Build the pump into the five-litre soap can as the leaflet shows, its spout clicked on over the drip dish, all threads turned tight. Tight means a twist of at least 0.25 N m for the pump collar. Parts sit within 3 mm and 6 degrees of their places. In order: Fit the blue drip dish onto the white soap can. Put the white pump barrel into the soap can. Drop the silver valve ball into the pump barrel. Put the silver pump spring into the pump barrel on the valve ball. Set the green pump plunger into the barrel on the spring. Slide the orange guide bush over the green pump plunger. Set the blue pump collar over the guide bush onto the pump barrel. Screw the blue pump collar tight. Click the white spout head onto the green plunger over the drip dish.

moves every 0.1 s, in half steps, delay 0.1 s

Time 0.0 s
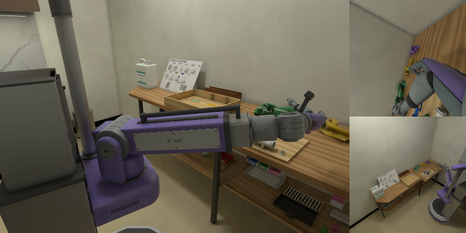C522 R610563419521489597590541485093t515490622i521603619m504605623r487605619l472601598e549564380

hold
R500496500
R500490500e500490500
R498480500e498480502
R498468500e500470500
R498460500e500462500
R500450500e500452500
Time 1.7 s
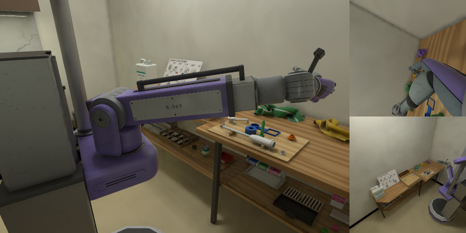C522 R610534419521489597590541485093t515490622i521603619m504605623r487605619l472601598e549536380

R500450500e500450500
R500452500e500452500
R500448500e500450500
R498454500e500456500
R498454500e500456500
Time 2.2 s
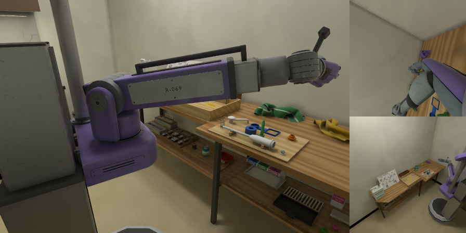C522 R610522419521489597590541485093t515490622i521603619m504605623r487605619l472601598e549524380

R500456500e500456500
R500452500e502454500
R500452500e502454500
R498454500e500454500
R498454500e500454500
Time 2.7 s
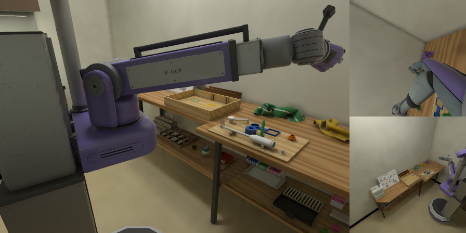C522 R610511419521489597590541485093t515490622i521603619m504605623r487605619l472601598e549512380

R498456500e500456500
R500462498e502462500
R500474498e502474500
R500484500
R498494500
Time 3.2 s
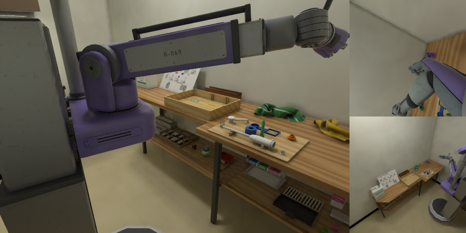C522 R610502418521489597590541485093t515490622i521603619m504605623r487605619l472601598e549503380

hold
hold
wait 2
Ri498500500m500487501r500495501l500499500
Ri496500500m500463495r500474502l501486506
Ri495500500m501442477r501442487l504458504
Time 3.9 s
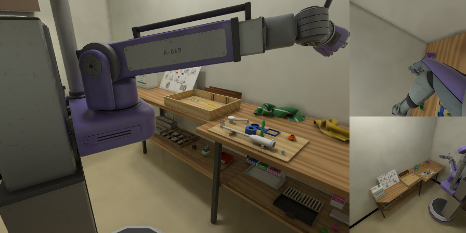C522 R610501418521489597590541485093t515490622i521603619m504602623r487604620l472601599e549502380

Rm502449467r503437465l508440486
Rm502470470r504458462l508449469
Rm501489484r503483471l506473470
Rm501496493l503493484
Rr500499495l502498496
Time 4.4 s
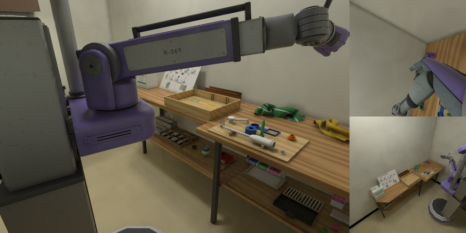C522 R610501418521489597590541485065t515490622i516603619m506538589r491533584l480534578e549502380

R500500502498500498500t500503500i500497501r500499497l502499497
R498506508494498496500t500507500i499494502
R498518518484496492500t500510500i499492502
R496534532472492486500t500511500i500491502
R494548546460490480500t500511500i500490502
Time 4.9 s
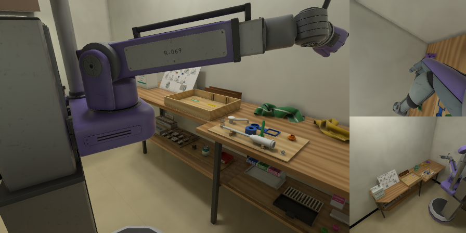C522 R610503420520494598591537484055t515497622i515598620m507536587r491531578l481532571e549503381

R492562562450484472500t500505500
R492570570444480468500t500503500i500494501
R492574572440478468500
R490574574440476466500t500502500
R488572574442472466500t500502500
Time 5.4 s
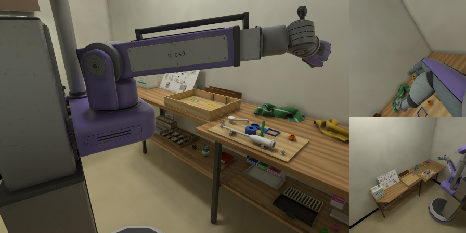C522 R608520435509532594599509487040t515506622i515586622m507536587r491531578l482532571e551507392

R488574574442470466500t500502500
R486572572444468466500
R484572572444466466500
R482572572446462466500
R482570572446460466500
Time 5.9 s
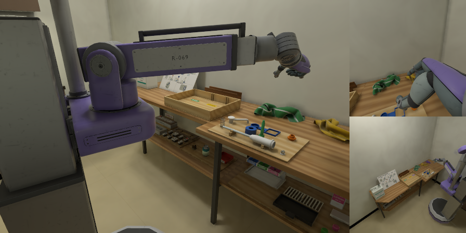C522 R605540452503571570597481516037t515509622i515586623m507536587r491531578l482532571e553513409

R480570570448460466500
R480572570450458464500
R478570568452458466500
R476570564454456468500
R474570564454454468500
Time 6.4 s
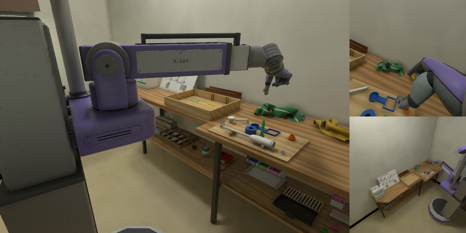C522 R601559469509594534576472558037t515509622i515586623m507536587r491531578l482532571e553520427

R474572562454452468500
R474570562456452468500
R474568558458454468500
R476562552462456472500
R480554542468462476500
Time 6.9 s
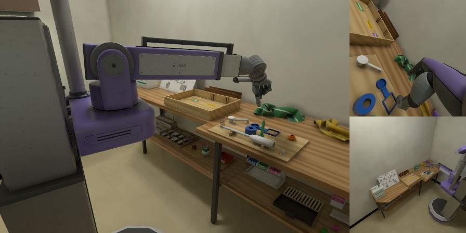C522 R596577484529596503539486591037t515509622i515586623m507536587r491531578l482532571e551529446

R486538530478472484500
R490524518486482490500
R494510510494490496500
R498502502498496498500
hold
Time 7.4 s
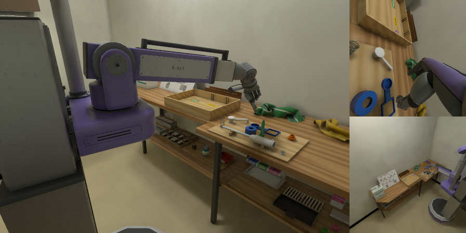C522 R593586491542591493517500599037t515509622i515586623m507536587r491531578l482532571e549535455

hold
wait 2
R498498496
hold
hold
R500498498
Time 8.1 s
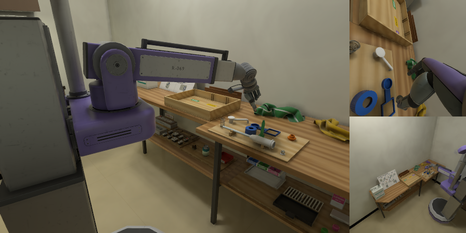C522 R593586491542591493516500599037t515509622i515586623m507536587r491531578l482532571e549535455

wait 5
R500504500
R502514502
R506532506
R510548508
R512558512500498500500
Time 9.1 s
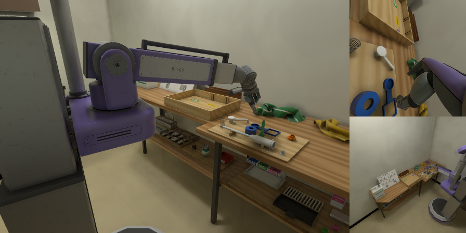C522 R594591492542591493516500599037t515509622i515586623m507536587r491531578l482532571e550538455

R510562512
R510554510
R506540508
R504522504
R500510502
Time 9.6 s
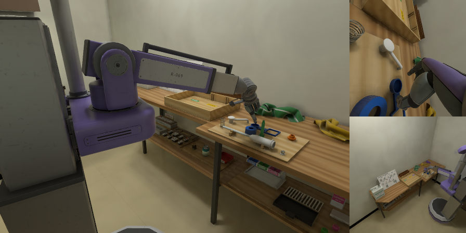C522 R597604494542591493515500599037t515509622i515586623m507536587r491531578l482532571e553549458

hold
R500498498
hold
R500498498
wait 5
R500504498
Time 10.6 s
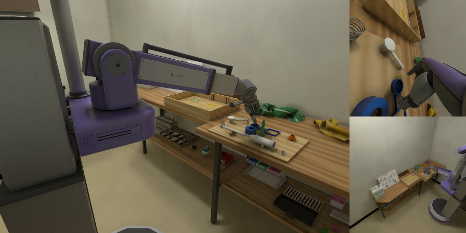C522 R597605495542591493515500599037t515509622i515586623m507536587r491531578l482532571e554551458

R504512498
R508524496
R510532496
R508534496
R506526498i500496501
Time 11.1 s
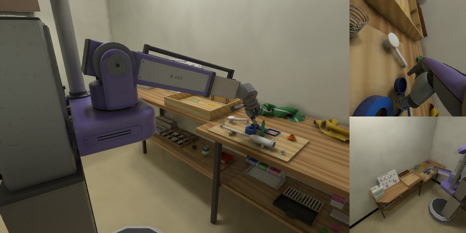C522 R598610494542591493515500599037t515509622i515586623m507536587r491531578l482532571e555555458

R504516498t500503500
hold
Rt500503500
R500498498t500504500i500497500
Rt500507500i500494500
